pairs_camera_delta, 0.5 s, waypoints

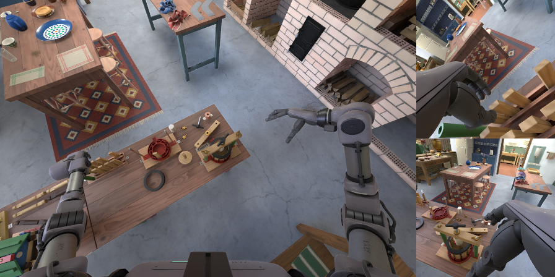R 292 -38 576, -42 55 72, -51 -80 31, 96, tips 15 -12 123, 26 105 124, 5 106 125, -16 106 122, -40 102 103. L -730 137 847, -15 42 89, 48 82 -31, 29, tips 15 -25 124, 22 -69 126, 5 -69 125, -11 -40 66, -27 -38 60. Base. Head 0 69. Camera 981, 0 -36 -93

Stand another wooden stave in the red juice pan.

R: position x=+0 y=+0 z=+0 thumb thumb_x=+0 thumb_y=+0 thumb_z=+0 | L: position x=-1 y=+3 z=+6 rotation rx=-0.5 ry=-0.2 rz=-0.4 grip=-8 thumb thumb_x=+0 thumb_y=-5 thumb_z=+0 index index_x=-1 index_y=+6 index_z=+0 middle middle_x=+0 middle_y=+4 middle_z=+0 ring ring_x=+0 ring_y=-1 ring_z=+0 little little_x=+0 little_y=+0 little_z=+0 | base forward=+0 left=+0 turn_left=+0.0
